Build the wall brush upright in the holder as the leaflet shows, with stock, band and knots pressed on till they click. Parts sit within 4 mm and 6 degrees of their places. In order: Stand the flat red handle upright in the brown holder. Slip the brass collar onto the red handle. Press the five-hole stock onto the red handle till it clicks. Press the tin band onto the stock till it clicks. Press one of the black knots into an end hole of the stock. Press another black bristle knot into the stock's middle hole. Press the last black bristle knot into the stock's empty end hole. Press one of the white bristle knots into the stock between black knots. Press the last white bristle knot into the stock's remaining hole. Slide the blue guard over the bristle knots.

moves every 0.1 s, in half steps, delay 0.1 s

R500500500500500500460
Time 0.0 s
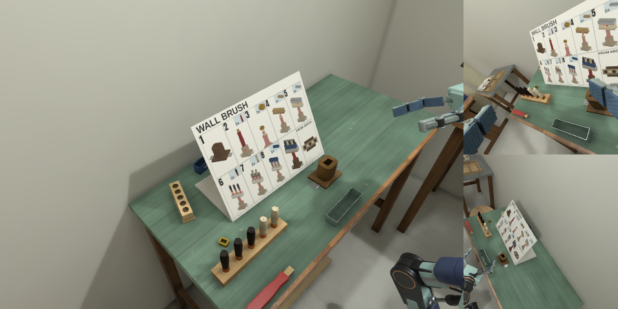C544 R602616400405532496509540591138e656531345

R493504496501496502460
R482510488499490502460
R462522478499482504460
R441534463500474508460
R424546451499468513460
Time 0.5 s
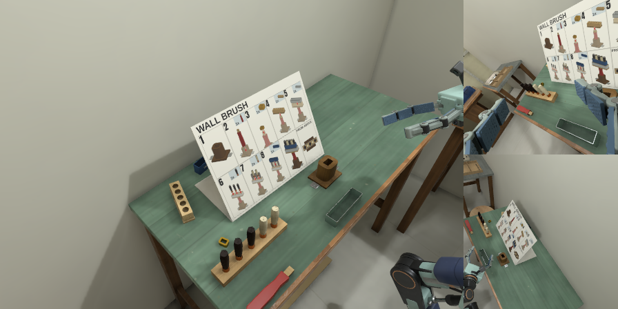C544 R596620396405529486499540592100e656531349

R415550441502464514460
R412552434504466513470
R413550429506470513500
R413550427510474512500
R413550427512478511500
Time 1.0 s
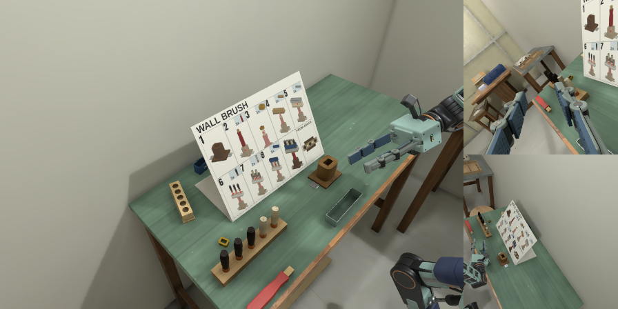C544 R573633379411519458466535587048e649540373

R414552425513480509500
R416552424517482508500
R415552420518482505500
R417554422520484503500
R418554426520486503500
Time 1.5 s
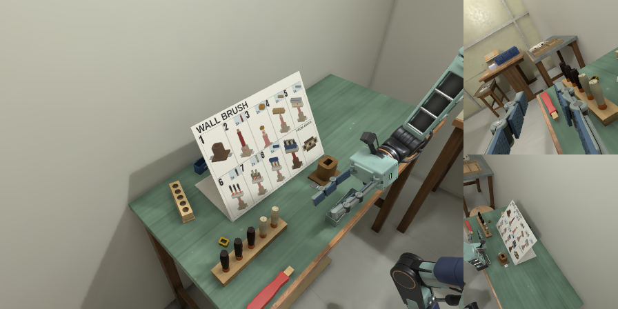C544 R550648359420519444447520582048e633551386

R421554427521486500500
R426552430522488498500
R432550436522488498500
R440546442520490498500
R446540451518492497500
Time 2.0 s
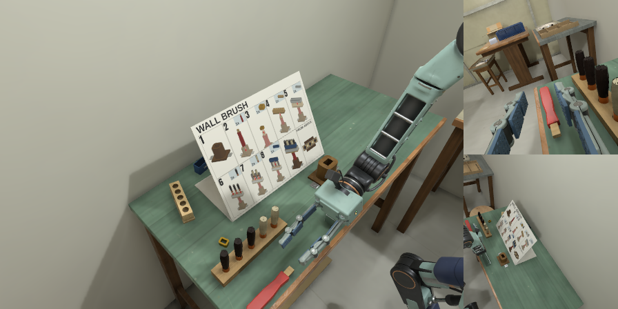C544 R530662340428530438436505577048e614559386

R458530464514494498500
R473520477510496499500
R487510489506498498500
R495504495
hold
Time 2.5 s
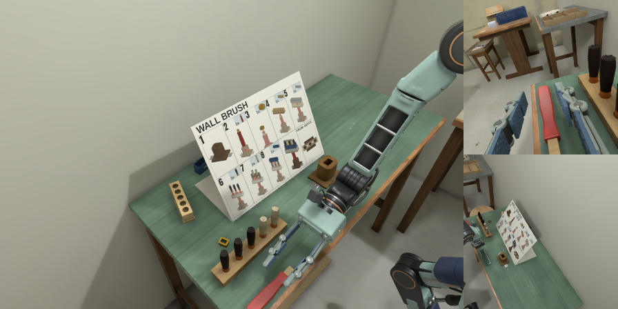C544 R521668332431536437432499574048e605563382

hold
hold
R501508502
R501520502
R502536501502500499500
R502546499
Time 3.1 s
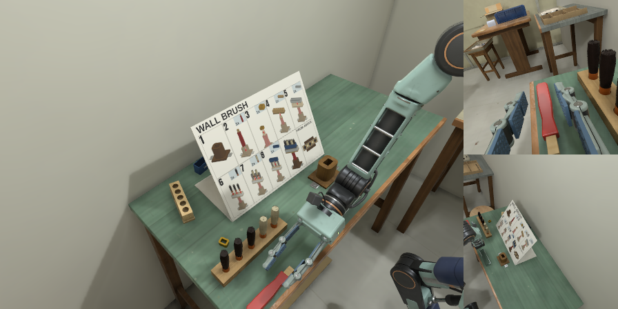C544 R522671332431537438433499574048e604565383

R502548499501500498500
R500544500
R500530500
R500516500
R501506502
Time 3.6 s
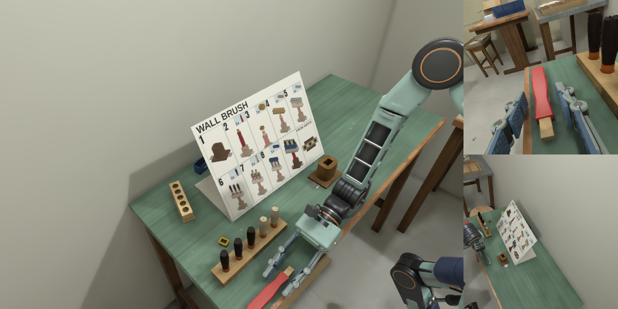C544 R522682332432538438432499574048e599573387

hold
R500500500500500500466
hold
hold
hold
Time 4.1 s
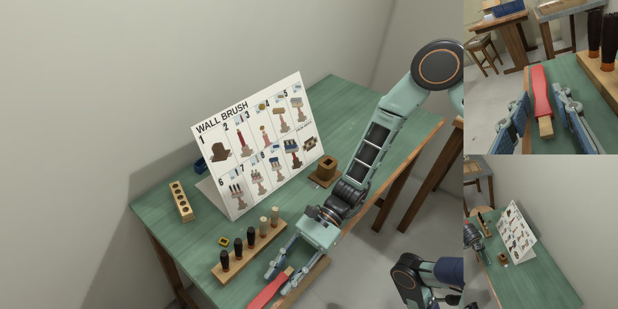C544 R522682332432538438432499574033e599574387

hold
hold
hold
hold
R500490500
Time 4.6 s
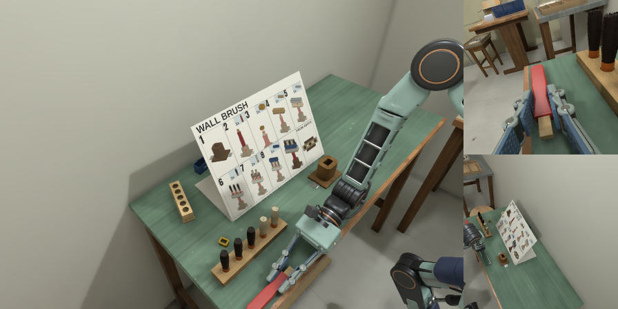C544 R522682332432538438432499574024e599574387

R501478502
R505464503506498500500
R512456505510496499500
R520454511518494499500
R526458518525492499500
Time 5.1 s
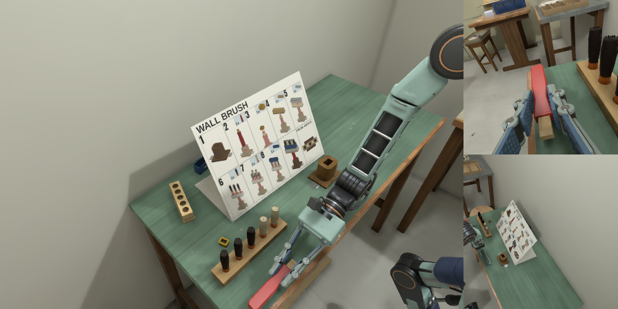C544 R524674333433542439431495573024e603566383

R533462520531488499500
R536466523535486498500
R538466531537486498500
R538466537539482497500
R540462547543478496500
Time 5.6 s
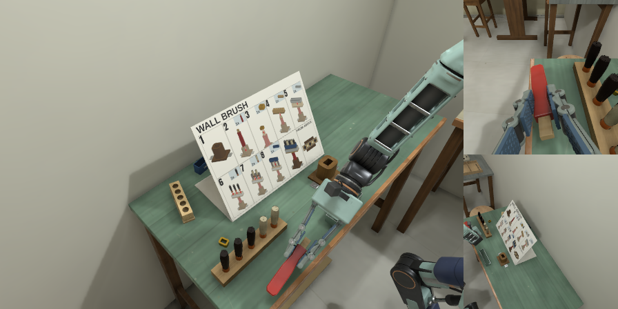C544 R533663340440560448424475560024e616547369

R542460559546476495500
R542458567548474494500
R540460574548472494500
R538462581546470493500
R537464587546470493500
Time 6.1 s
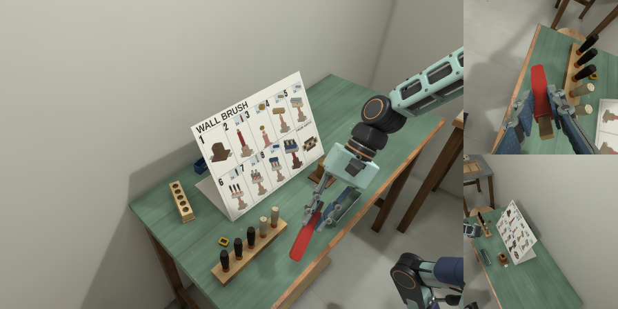C544 R544652357453582466412460525024e631535351

R537466591545468491500
R535466594543468492500
R534470598543466490500
R536474602543466490500
R538480604540464488500
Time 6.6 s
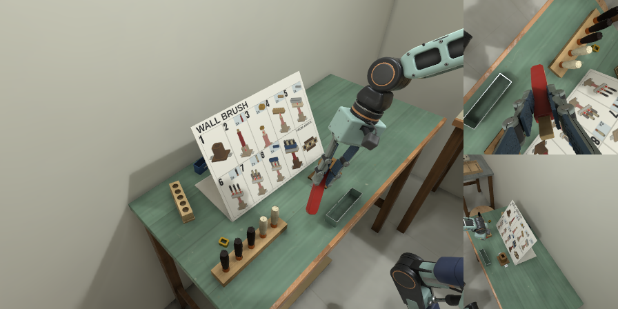C544 R554643382466594491408465482024e638532345

R541484601540464488500
R545490597541464490500
R548494588541464490500
R549500575537466490500
R545506562531472491500
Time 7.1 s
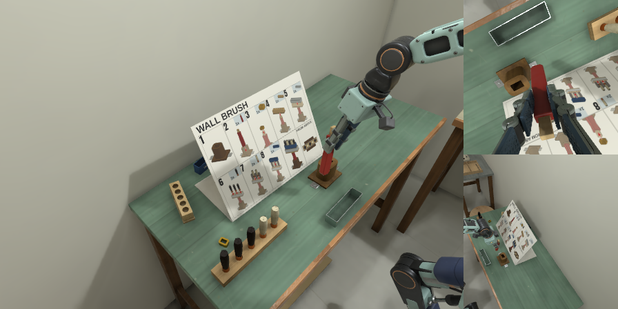C544 R566639408474595517419488443024e640532344

R533506543521480494500
R522504525513488496500
R512502511508494498500
hold
R500500500
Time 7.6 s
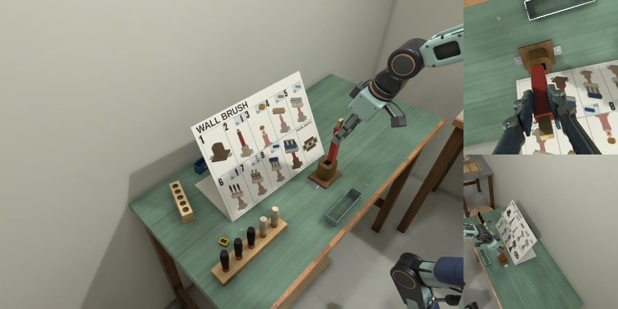C544 R573640416475593527427500431024e643531343

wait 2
R498504501
R494508502501502502500
R492514502
R492522502501500504500
R494530502
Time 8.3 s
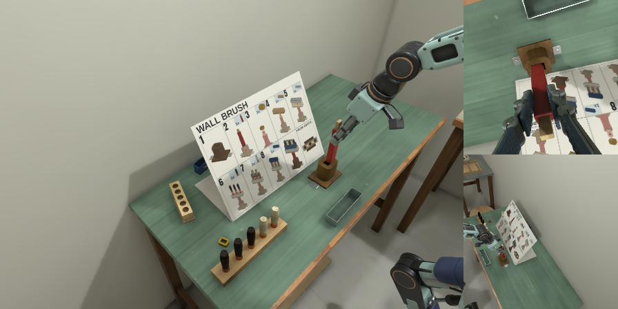C544 R572642416475593527427500432024e641531344

R498536501
R500542500
R500546500
R500542500
R500534500
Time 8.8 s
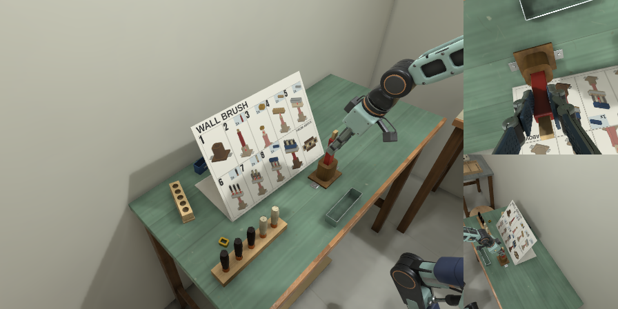C544 R571652417473592528427499432024e637533349

R500520500
R500512500
hold
hold
R500502500498500501514
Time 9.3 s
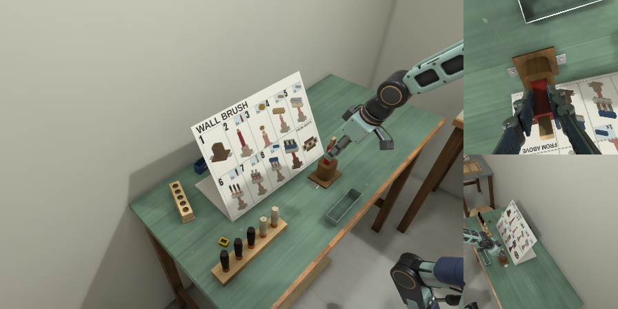C544 R571658417473592528427499432024e634534352

hold
hold
hold
hold
hold
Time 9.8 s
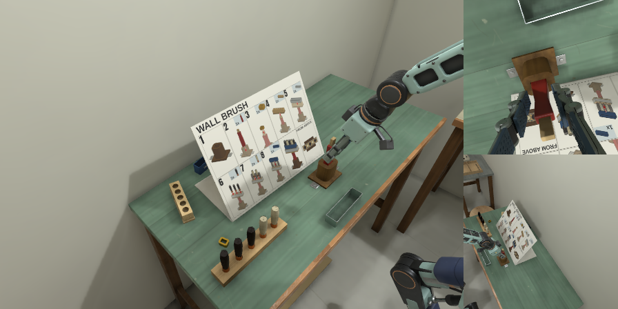C544 R571658417473592527427499432038e635534352

hold
hold
hold
R502490499
R502478499
R500460500
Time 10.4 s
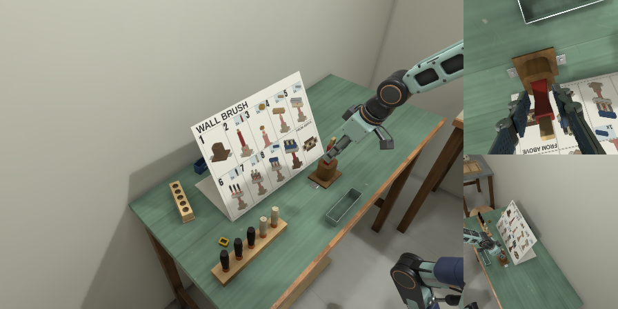C544 R571657417473592527427499432038e635534352

R498444501
R500430500
R497426497
R485432492
R468442484498498499494
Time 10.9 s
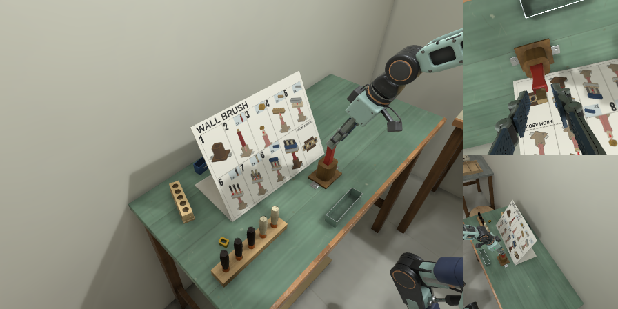C544 R571641416473592527427498432038e642531344

R442460473496496499500
R419480463494492500500
R404502455492490500500
R400516448492490502500
R398528442494488502500
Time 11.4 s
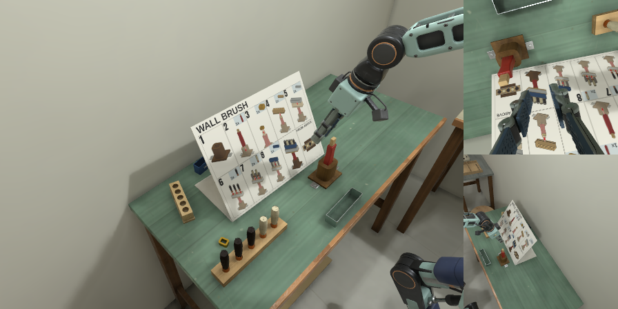C544 R554633408472594521430496429032e637532345

R400538441496486501500
R404546440498486499500
R407550437498484499500
R410552434498484499500
R412554434499486498500
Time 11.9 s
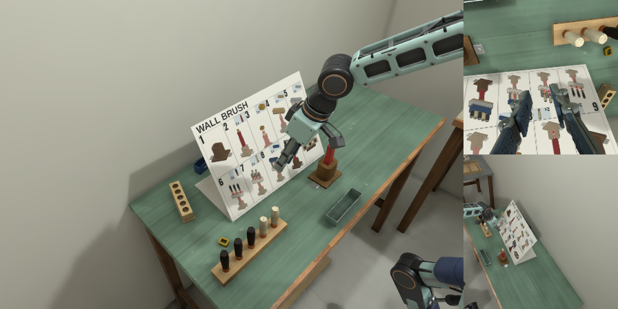C544 R528643392472595514440494421032e620539352

R412554432499488498500
R414552431499488496500
R416552431500488494500
R416552431502490491500
R424546437500492494500
